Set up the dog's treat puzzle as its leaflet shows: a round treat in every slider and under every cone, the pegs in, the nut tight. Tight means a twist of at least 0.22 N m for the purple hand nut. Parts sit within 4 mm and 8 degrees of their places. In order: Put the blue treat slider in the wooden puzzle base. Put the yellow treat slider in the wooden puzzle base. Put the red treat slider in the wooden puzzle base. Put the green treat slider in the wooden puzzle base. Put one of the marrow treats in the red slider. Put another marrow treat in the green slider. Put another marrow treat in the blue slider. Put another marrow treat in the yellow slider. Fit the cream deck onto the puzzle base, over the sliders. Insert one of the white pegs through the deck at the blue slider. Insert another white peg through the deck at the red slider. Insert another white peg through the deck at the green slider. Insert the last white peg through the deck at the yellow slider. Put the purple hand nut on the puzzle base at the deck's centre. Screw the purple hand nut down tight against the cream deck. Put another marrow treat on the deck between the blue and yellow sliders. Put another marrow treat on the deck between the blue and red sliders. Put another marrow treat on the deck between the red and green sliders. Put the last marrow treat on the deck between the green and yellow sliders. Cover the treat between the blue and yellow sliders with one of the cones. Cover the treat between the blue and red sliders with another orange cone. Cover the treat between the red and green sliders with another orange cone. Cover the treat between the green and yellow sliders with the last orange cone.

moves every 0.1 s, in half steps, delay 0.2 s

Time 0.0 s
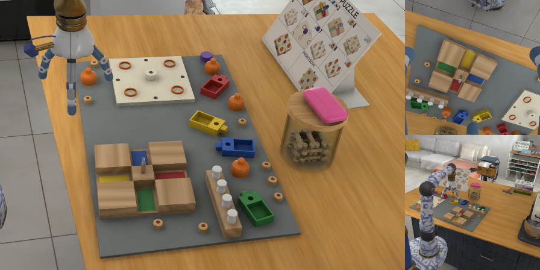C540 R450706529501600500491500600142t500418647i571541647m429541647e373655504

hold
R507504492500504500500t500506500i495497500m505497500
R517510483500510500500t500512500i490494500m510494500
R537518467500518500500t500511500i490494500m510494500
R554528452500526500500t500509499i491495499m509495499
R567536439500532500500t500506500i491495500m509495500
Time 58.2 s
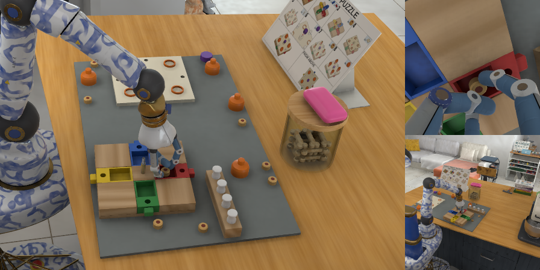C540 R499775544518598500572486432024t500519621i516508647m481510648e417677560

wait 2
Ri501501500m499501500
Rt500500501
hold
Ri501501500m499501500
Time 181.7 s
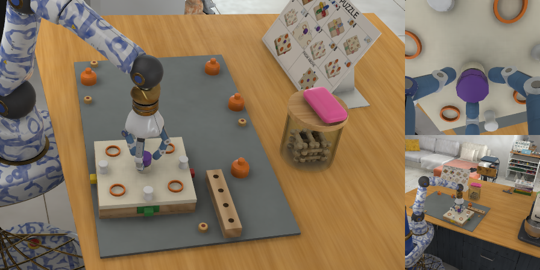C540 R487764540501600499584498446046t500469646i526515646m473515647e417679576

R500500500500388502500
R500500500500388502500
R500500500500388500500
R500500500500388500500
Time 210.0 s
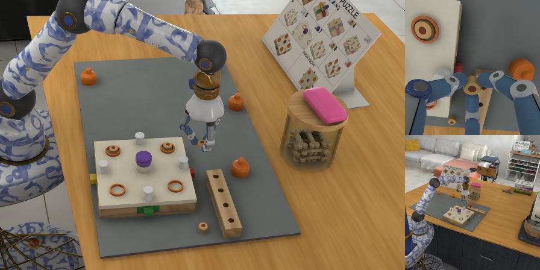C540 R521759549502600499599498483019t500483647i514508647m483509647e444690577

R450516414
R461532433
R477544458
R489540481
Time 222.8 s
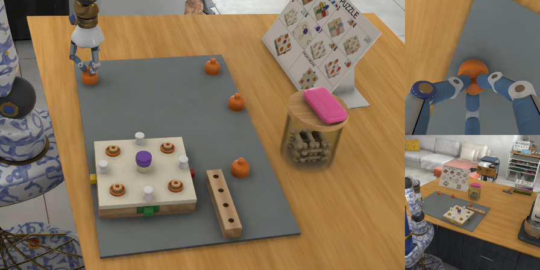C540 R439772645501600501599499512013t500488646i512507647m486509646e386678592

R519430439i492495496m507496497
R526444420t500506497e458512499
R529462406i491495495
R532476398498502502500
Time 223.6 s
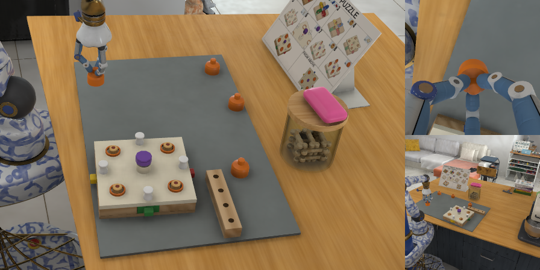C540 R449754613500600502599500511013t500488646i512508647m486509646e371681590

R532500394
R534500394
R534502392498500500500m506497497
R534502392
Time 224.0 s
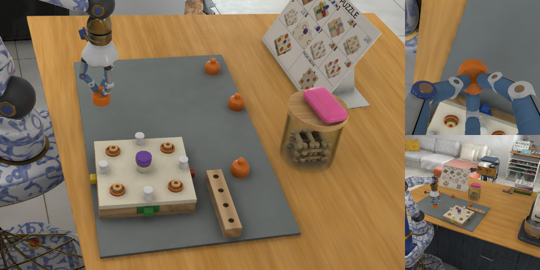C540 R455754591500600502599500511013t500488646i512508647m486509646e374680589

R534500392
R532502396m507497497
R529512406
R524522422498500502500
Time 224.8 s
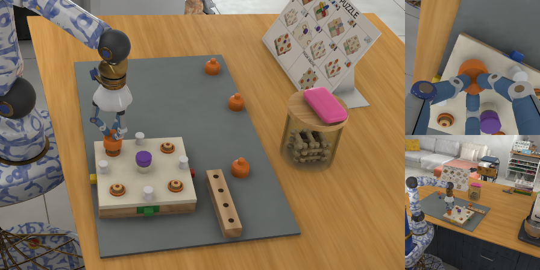C540 R466759554498600502599501511013t500488646i512508647m486509646e394677584

R500512500
hold
hold
hold
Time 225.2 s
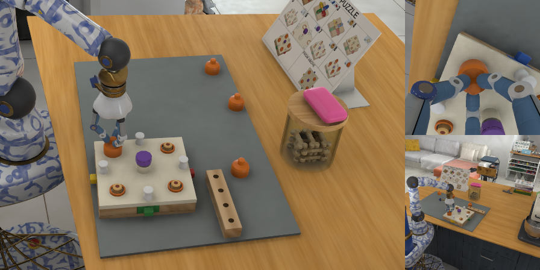C540 R466763554499600502599501511013t500488646i512508647m486509646e396676584

R500500500500500498500t499504498i494497497m505498498
R500502500t500501499i498499499m502499499
R500502500498500498500t500499500i501500500m499500500
Rt500499500i501501500m499501500
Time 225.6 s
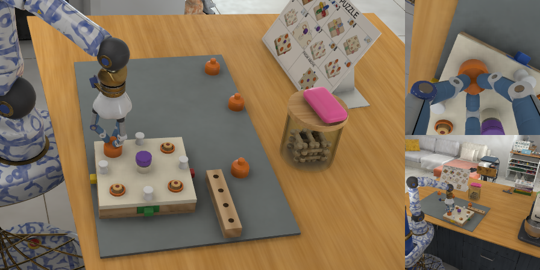C540 R466763554500600501599500511013t500488646i512508647m486509646e396676584

R500500500500500500500t500498500i501501500m498501500
R500498500t500498500i502501500m498502500
R500484500t500493500i505503500m495503500
R504466506t500488500i509505500m491505500
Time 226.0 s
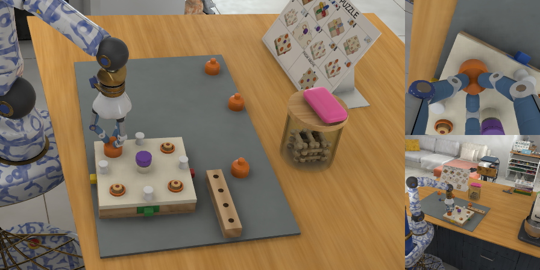C540 R466763554500600501599500511017t500486646i514509647m484510646e395677584

R520462532500498500500t500487500i510505500m491505500
R535468561500494500500m494503500
R546482584500492498500m498501500
R553494594502492498500
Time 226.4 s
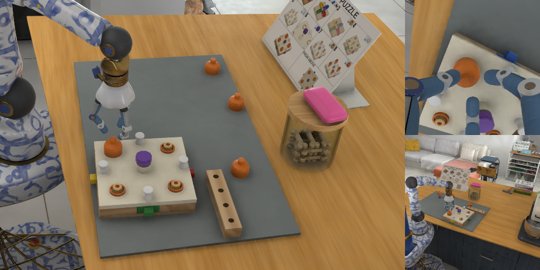C540 R469757559500600501599500512039t500473647i522513647m475515646e394677585

R555500598502492498500
R557500601502490498500
R555500600502488496500
R557500599502488496500
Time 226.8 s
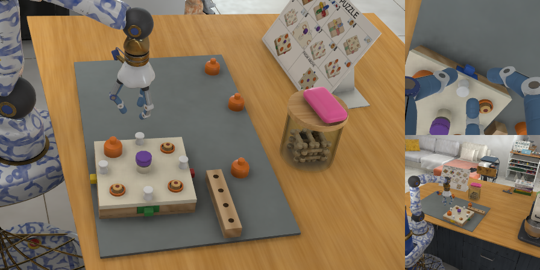C540 R481755579501600501598499519043t500471647i525515647m474515646e399676585

R557500599502488498500
R557502601502488498500
R555502600502488496500
R555500600502486496500
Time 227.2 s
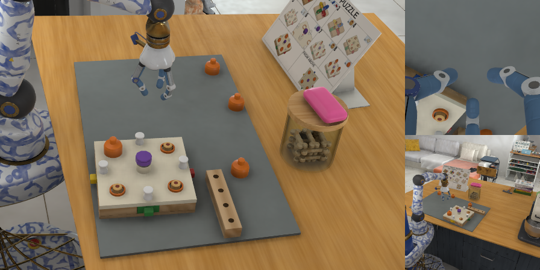C540 R493755600502600501596498527043t500471647i525515647m474515646e411677586

R557500599502486496500
R559502599502488496500
R557502599502488496500e572532528
R557500599502486496500e572538532
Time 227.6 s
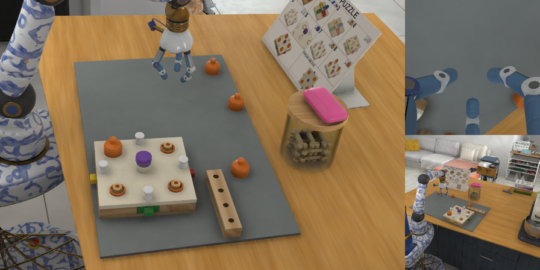C540 R505755621503600502593496536043t500471647i525515647m474515646e425681591

R557500597502488496500e571544542
R557502599500488496500e570554551
R557504599500490496500
R557508599502490496500
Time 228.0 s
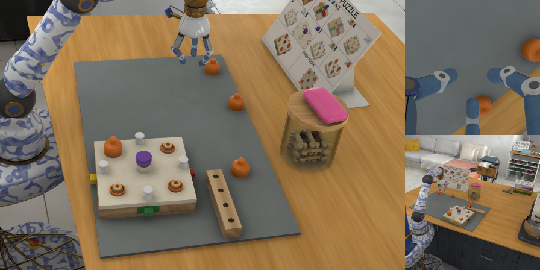C540 R517755642505600503590495544043t500471647i525515647m474515646e442689599

R555520594502490496500
R550534584500492496500
R535548561500494496500
R523554538
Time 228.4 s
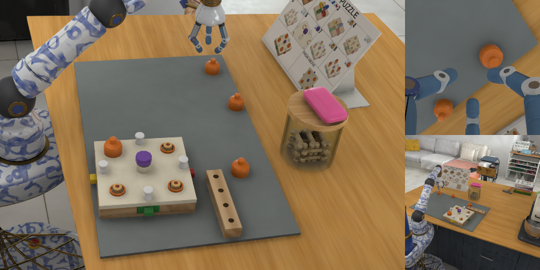C540 R528758663506600503586493551043t500471647i525515647m474515646e457706613

R513542517502498496500
R506530506500498498500
R502514500
hold
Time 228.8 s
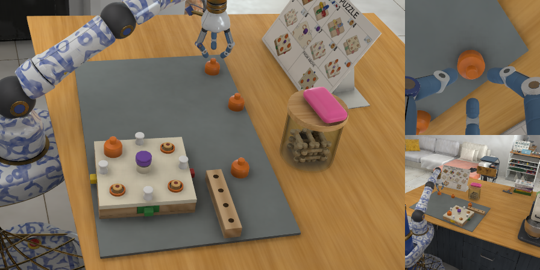C540 R533768670507600503585492553043t500471647i525515647m474515646e462719622

hold
hold
R500508500t500505500i495497499m504497500
R500516500502498500500
R500522500t500505500i495497500
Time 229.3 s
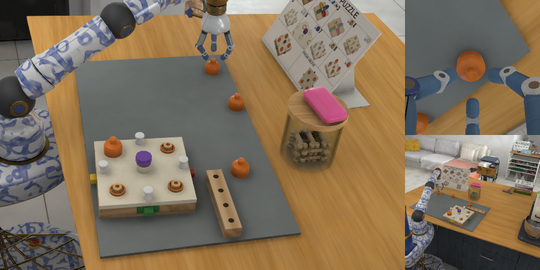C540 R533769670507600503584492553043t500471647i525515647m474515646e462719622

R500522500t500505500i496498500m504498500
R500518500t500505500i496498500m504498500
R500512500t500505500i495497500m504498500
Rt500505500m504498500
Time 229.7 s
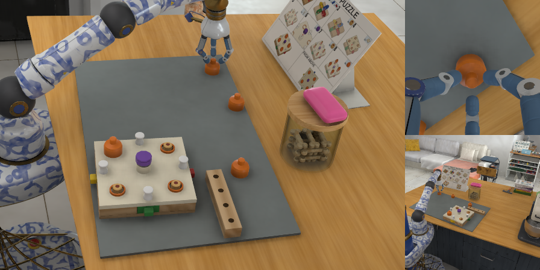C540 R533773670507600504584492554031t500477647i520512647m479512646e462718620

Rt500505500i496497500m504498500
Rt500505500i495497500m504498500
Rt500505500i495497500m504498500
Rt500501500i497499500m504497500
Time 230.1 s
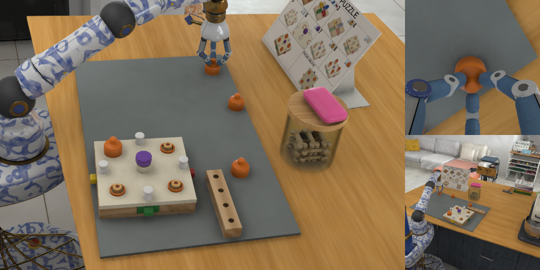C540 R533775670507600504584492554020t500483647i515509647m483510647e462718620

Rt500499500i500500499m502499500
Rt500505497i493496496m505497497
Rt500510496i488493494m509495495
Rm509495495
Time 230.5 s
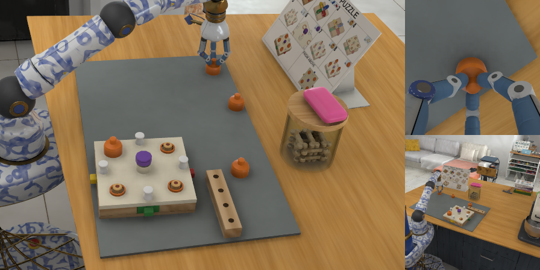C540 R533775670507600504584492554015t500485647i513508648m486508647e462718620

hold
R500496500t500507497i491494495
R500484498t500506497i492494495m507496496
R498468496i493495496m506496497
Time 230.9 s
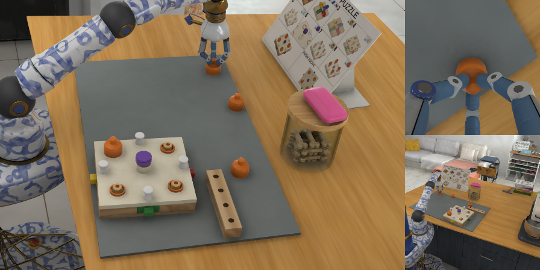C540 R533775670507600504584492554013t500487647i512507647m486508646e462718620

R495444484t500505497m506497497
R490428467t500505498i494496497
R484430443m505497498
R478442422
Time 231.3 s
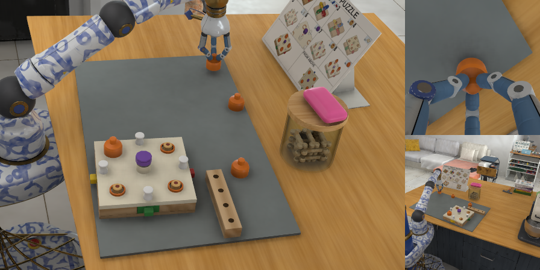C540 R533768669508600504584491554013t500486647i512507647m486508646e462716620

R473458408
R472474400m506497497
R470486397t500506497i493495496m507497496
R472492398498500502500m507496496
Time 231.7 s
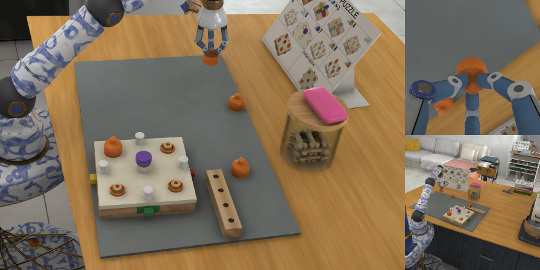C540 R528756653508600504584491554013t500486647i512507647m486508647e455702608

R472496398
R472498398
R470498397
R472500398
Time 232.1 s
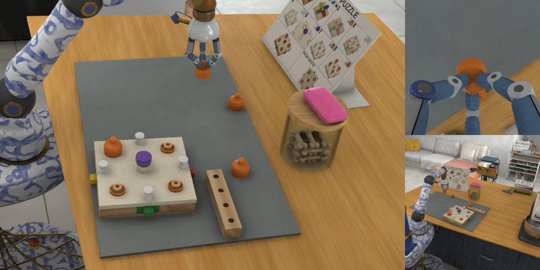C540 R522754631508600504584491554013t500486647i512507647m486508646e443690595

R472500396
R472498396
R472498398
R472500400498500500500
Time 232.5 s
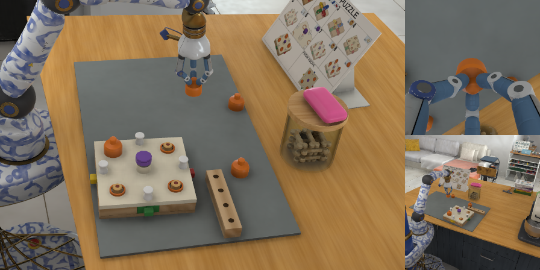C540 R516754609508600504584491554013t500486647i512507647m486508646e432683587

R472500398
R470498397
R472498398
R474502400i494495497m505497498
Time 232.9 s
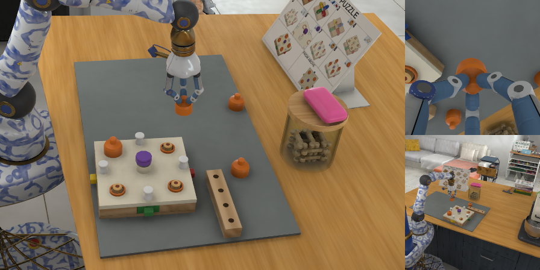C540 R509754587508600504584491554013t500486647i512507647m486508646e424680583

R477510410t500505498
R479520428t500504498i495496497m504498498
R487532459
R495538484
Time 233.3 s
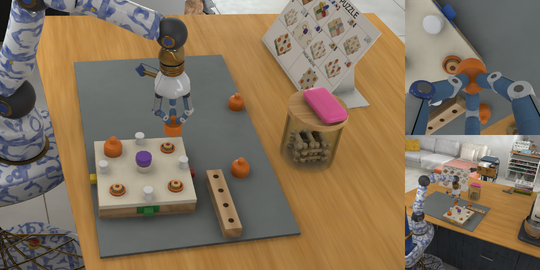C540 R503755566508600504584492554013t500486647i512507647m486508646e419679579

R500532496t500505498
R500520498
R498510500
R500502500
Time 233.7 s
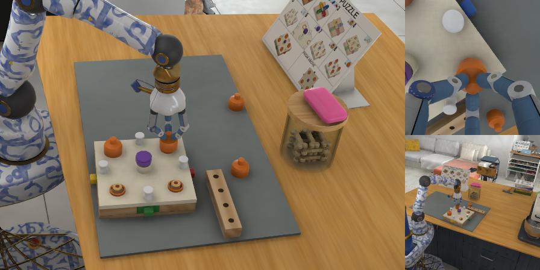C540 R501762560507600503584492554013t500486647i512507647m486508646e420679578

hold
hold
R500500500498502502500t500504498i496497498m503498498
R500502502498502504500t500501500i499499500m501499500
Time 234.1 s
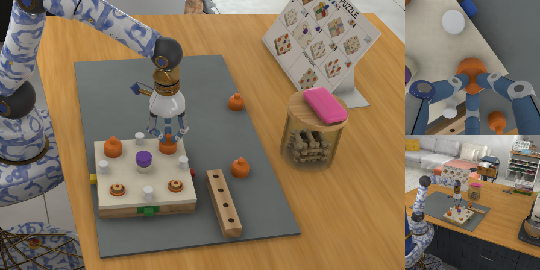C540 R501763560507600503584492554014t500486647i512507647m486508646e421680578

Rt500499500i501500500m499500500
Rt500499500i501501500m499501500
Rt500498500i502501500m498501500
R500498500t500497500i502501500m498501500
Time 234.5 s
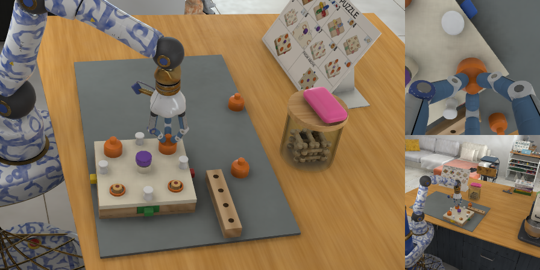C540 R501763560506600502584494553015t500485647i513507647m485508647e421680578

R500484500t500494500i506503500m495503500
R504468504t500489500i510506500m491506500
R520462528t500489499i510506499m491505500
R542466555m495503500
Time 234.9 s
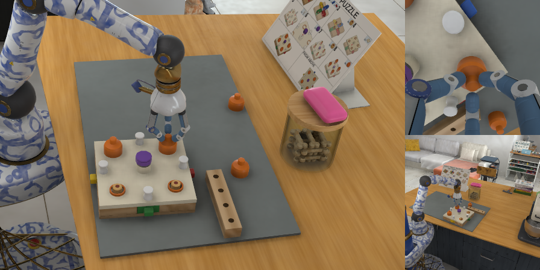C540 R501761560506600502584494553024t500480647i517509647m482510646e421680578

R556480575500498500500t500497500i503502500
R564494585
R565500589500498500500
R565500591
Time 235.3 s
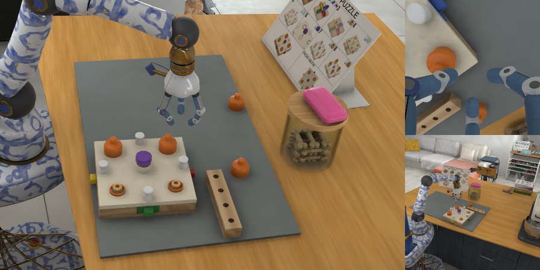C540 R510755573505600502584495554042t500471647i525514647m475514646e426681579

R565500589500498500500
R565500589e569538519
R565502589e570544523
R565502589500498498500
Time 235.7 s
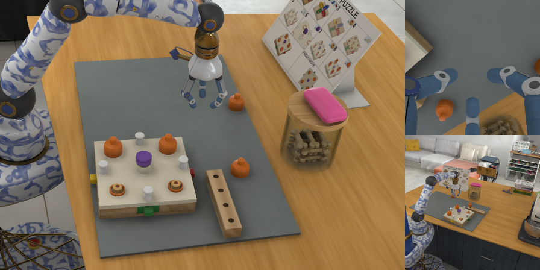C540 R525755592504600501583496555042t500471647i525514647m475514646e439687583

R565502589
R566508587498498500500
R562522583
R556536575500498498500
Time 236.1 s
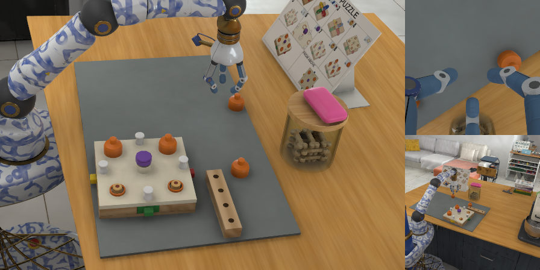C540 R539755611504600501583496556042t500471647i525514647m475514646e456698590

R540546553
R526552530
R511542513
R506528504
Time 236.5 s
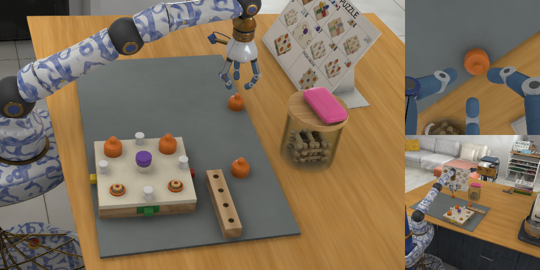C540 R549764625504600500582497557042t500471647i525515647m475514646e470718602

R502512500
R500504500500500500500
hold
hold
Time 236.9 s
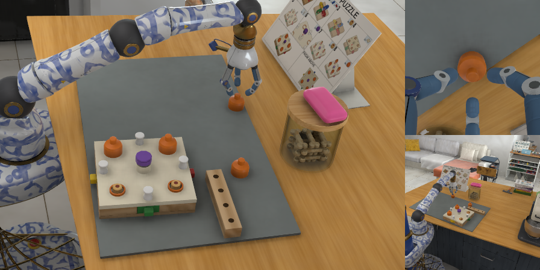C540 R550769626504600500582496557042t500471647i525515647m475514646e471720602

R500506498t500503500i497498500m502499500
R500514500t500506500i495497500m504498500
R500520500
R500522500t500506500i495497500m504498500
R500518500t500506500i495497500m504497500
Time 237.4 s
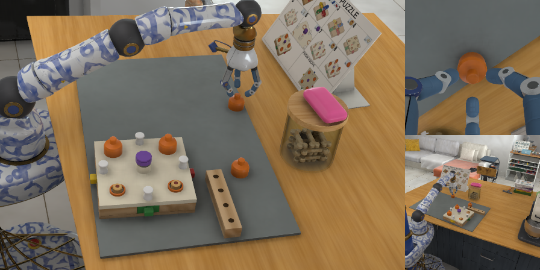C540 R550771626504600500582496557037t500474647i523513647m477514647e470719602

R500510500t500506500i495497500m504497500
R500504500t500506500i495497500m504497500
Rt500506500i495497500m504498500
Rt500506500i495497500m504498500
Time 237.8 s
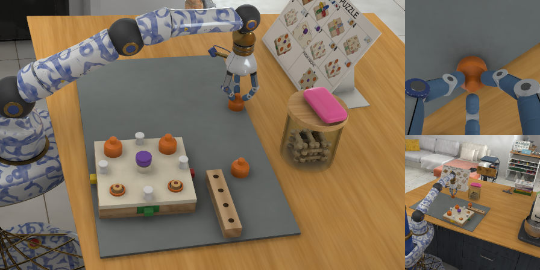C540 R550775626504600500582496557024t500481647i517510647m481511647e470719601

Rt500501500i497498500m504498500
Rt500500499i499499499m504498500
Rm505497500
R498500500500498500500t500507497i493496496m504498497
